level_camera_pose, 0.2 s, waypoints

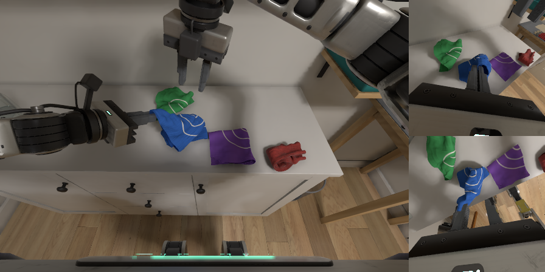R -27 235 319, -16 99 1, 93 15 -33, 37. L -141 327 297, 59 50 63, 72 0 -69, 2. Base. Head 0 54. Camera 1286, 0 81 58, 100 0 0
R493559330484599501593515467037 L465582324559550563572500431002 B500500500 E500500

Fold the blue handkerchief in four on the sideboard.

R495560329484599504597516481037 L464579324560551562572500431000 B501500500 E503497
